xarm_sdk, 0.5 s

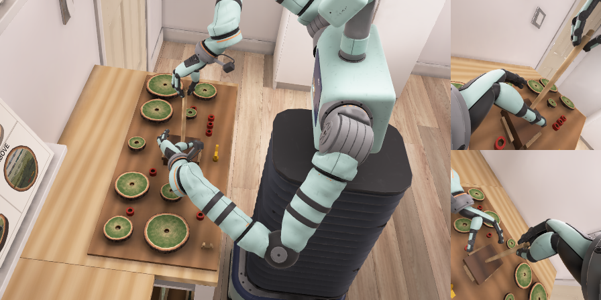R 454 27 262, -1 0 -100, 96 29 -1, 4, tips 12 31 104, 20 48 105, 6 45 105. L 456 78 134, -28 -90 -32, -96 29 4, 76, tips 12 5 105, 18 -84 106, 4 -83 106. Base. Camera 347 1019 1083, -2 -69 -72, -99 -8 10
right.set_servo_cartesian([454.1, 27.3, 261.8, -179.5, -0.1, 106.9])
right.set_gripper_position(39)
right.move_thumb(12.2, 30.6, 104.1)
right.move_index(20.4, 48.2, 105.1)
right.move_middle(5.5, 45.5, 105.0)
left.set_servo_cartesian([455.5, 78.1, 134.3, 172.9, -71.1, -99.9])
left.set_gripper_position(806)
left.move_thumb(12.4, 5.3, 104.8)
left.move_index(18.2, -84.1, 105.6)
left.move_middle(3.8, -83.4, 105.7)
base.move(0.0, 0.0, 0.0)

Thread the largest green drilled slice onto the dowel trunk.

right.set_servo_cartesian([454.4, 30.0, 261.5, -180.0, 0.1, 43.5])
right.set_gripper_position(0)
right.move_thumb(15.2, 41.9, 99.9)
right.move_index(19.1, 41.6, 103.3)
right.move_middle(5.3, 40.3, 102.0)
left.set_servo_cartesian([444.5, 93.2, 128.4, 174.9, -58.1, -99.3])
left.move_thumb(12.8, 4.9, 104.7)
left.move_index(18.1, -84.1, 105.6)
left.move_middle(3.9, -83.7, 105.7)
base.move(-0.1, 0.1, 0.0)
